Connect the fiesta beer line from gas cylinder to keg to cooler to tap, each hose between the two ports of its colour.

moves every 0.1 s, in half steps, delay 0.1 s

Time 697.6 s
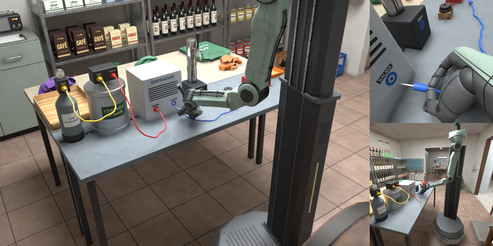C531 R489735671444572539575524562000t521542629i525564631m508554575r487552567e561660574

R491498513
R496504509
R497508508
R497508508
R495502504498502499500
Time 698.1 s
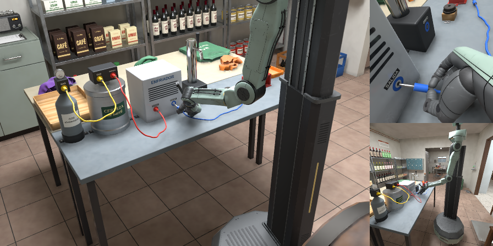C531 R487735674443572539574524562000t521542629i525564631m508554575r487552567e558659576

R496494499495502497500t502508496i501492496m500500501r500500501
R496484492490502493500t502508497i501493496
R495478487485504490500
R492474487483506489500i501492496
R489474488482506488500t502510496i502491495
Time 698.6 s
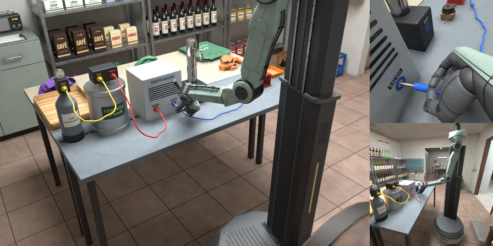C531 R486733673448577536577525559000t521542629i525564631m508554576r487552567e556659578

R488476489482504488500t502511495i502490494
R489480495485502490500t502512494i502488493
R493488496t503513493i503487492
Rt502515492i501486491
R497498501500500500500i498485490
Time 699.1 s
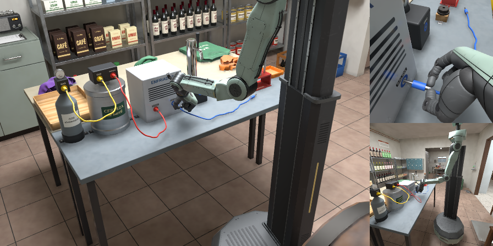C531 R484728671456586526581525552000t522543629i527565632m508554576r487552568e551657582

hold
hold
R494498506t502511495i502487492m500500499r500500499
R489496512t502507497i501491495
R486496517t502508497
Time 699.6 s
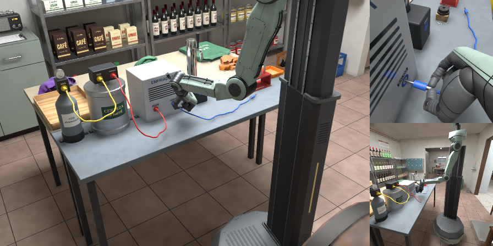C531 R483728671456586526582525552000t521544628i525565632m508554575r487552567e550657583

R483494522t502509496i502489494
R478494526t503511495i502488493
R480496525t503513494i503487492m500500501r500500501
R475492529t504514493i503485491
R471492536t504515493i503484491
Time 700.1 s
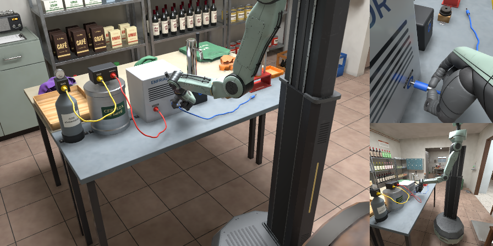C531 R482728673457587526582525552000t520543628i525564631m508554575r487552567e547656585

R470492538
R471492536
R474494531
R479496524
R485496519
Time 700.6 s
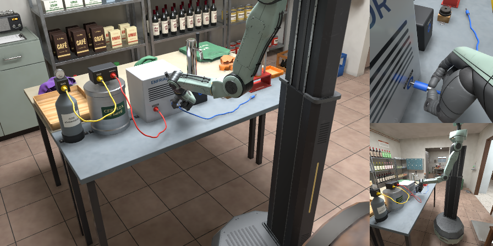C531 R482728673457586526582525551000t520543628i525564631m508554576r487552568e547656585

R489498512
hold
R491498513
R489498512
hold
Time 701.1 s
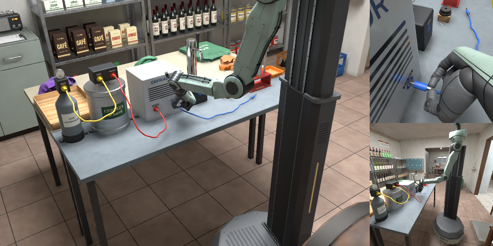C531 R482728673457586527582525552000t520543628i526564632m508554576r487552568e548656584

hold
R488494514
R489492517
R483492518
R478494522
R475494527
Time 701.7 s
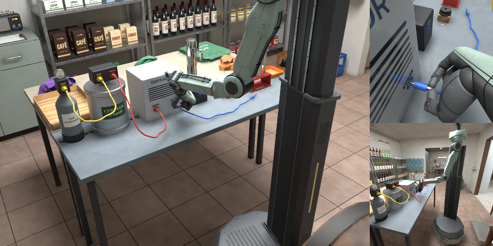C531 R482728673457587526582525551000t520543628i525564632m508554576r487552568e547656585

R472494531
R470494533
R473492533
R477494528
R483496522
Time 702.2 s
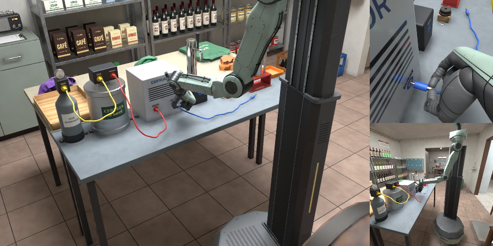C531 R482728673457586526582525551000t520543628i525564631m508554576r487552568e547656585

R487498515
R492498509
hold
R492500509
hold
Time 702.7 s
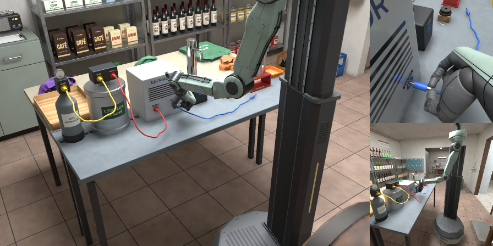C531 R482728673457586527582525552000t520543629i526564632m508554576r487552568e548656584

hold
R488498511
R486498514
R482496519
R479494524
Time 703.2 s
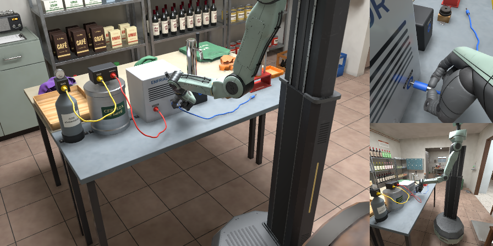C531 R482728673457586526582525552000t520543628i526564632m508554576r487552568e547656585

R474492531
R469492535
R470492538
R471492536
R475494529
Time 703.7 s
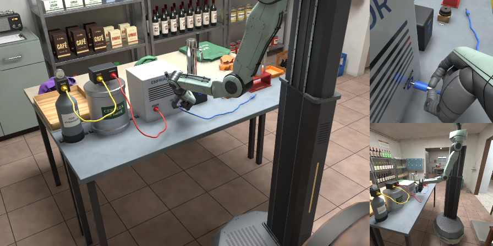C531 R482728674457587526582525551000t520543628i525564631m508554576r487552568e546656586

R480496523
R486498517
R489498512
hold
R491500510
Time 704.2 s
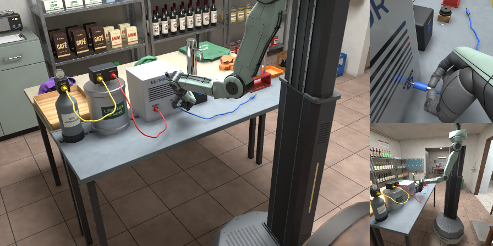C531 R482728673457586527582525552000t520543628i526564631m508554576r487552568e548656585

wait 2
R488496514
R487492515
R482492519
R476494525
R472494531
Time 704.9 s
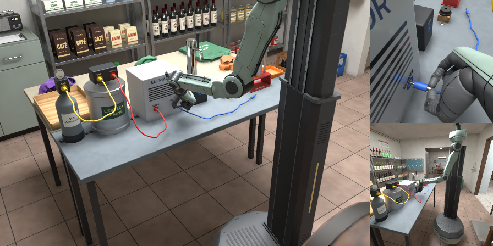C531 R482728673457587526582525551000t520543628i525564631m508554576r487552568e547656585

R469494539
R472496534
R480494523
R485496519
R489498512
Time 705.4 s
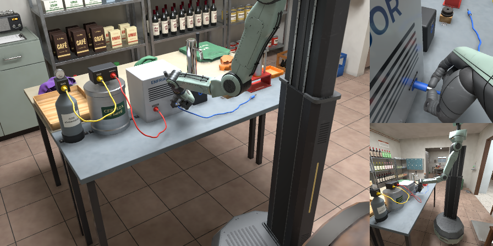C531 R481728675457586526582525551000t520543628i525564631m508554576r487552568e545655587

R496500507
R499500502
R498500499
hold
hold
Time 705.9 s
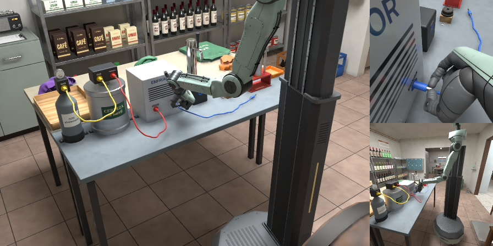C531 R481727675456586527582525552000t521543629i526564632m508554576r487552568e546656586

Rt503514493i502487491m500500501r500499501
Rt502505497i500498495m500499506r500498505
Rt502494499i499511498m500498509r500499507
R500502500t502490501i498515499m500500508r500498510
Rt502489502i498515501m500500504r500498508
Rt500494501i498507501m499500506
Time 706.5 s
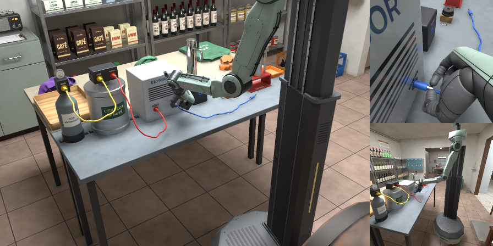C531 R481728675456586526582525552005t522539628i524573630m508552584r487550575e546656586

Ri500502500
Ri500499500
Rt500501500m500500501
hold
R505490496
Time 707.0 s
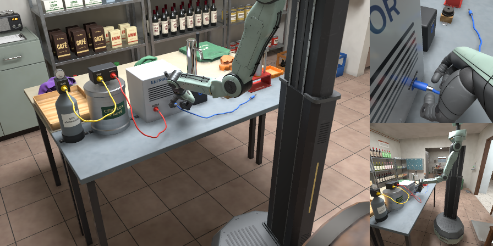C531 R481728675456586526581525552013t522533629i523579630m508552590r487548580e547656586

R516472491
R531462487
R548460486501504498500
R571466495502510497500
R594478510503514495500
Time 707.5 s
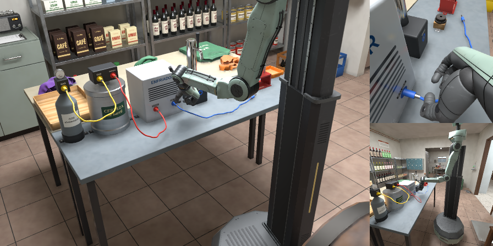C531 R492718673458586529584524549013t522534629i523579630m508552590r487548580e555658580

R609488525504514493500
R615496534506514492500
R611500539506516492500
R609504542506516492500
R609508542506516492500
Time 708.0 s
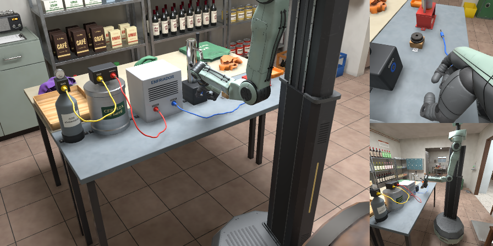C531 R523717682468587537591517538013t522534629i523579630m508552590r487548580e564660575

R608510547506516492500
R609512549506516492500
R608514551506516492500
R605516552504516491500
R602518552504516491500
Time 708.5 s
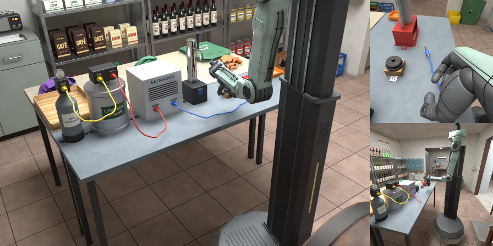C531 R553721695480588544596510526013t522534629i523579630m508552590r487548580e566660578

R603524555504514491500
R601528558504514491500
R597532560503514492500
R591538561503512492500
R573540556502510494500
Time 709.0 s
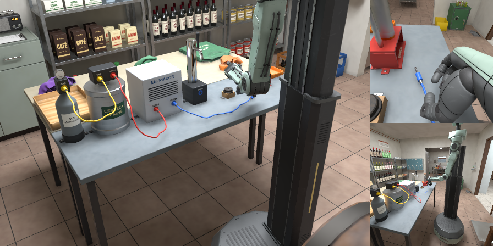C531 R581729711491587548599502514013t522534629i523579630m508552590r487548580e567656594

R545540545501508496500
R521530529
hold
R501502503501500498500
hold
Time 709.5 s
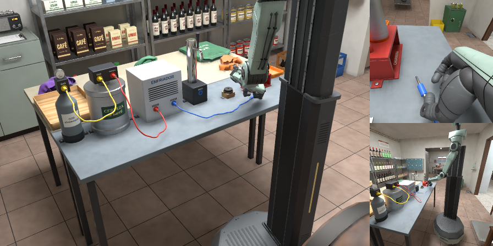C531 R588735718494587548599500511013t522534629i523579630m508552590r487548580e567653604

hold
R492508509500504500500t500497500i500503500
R483518518500508500500
R486524514
R494528506
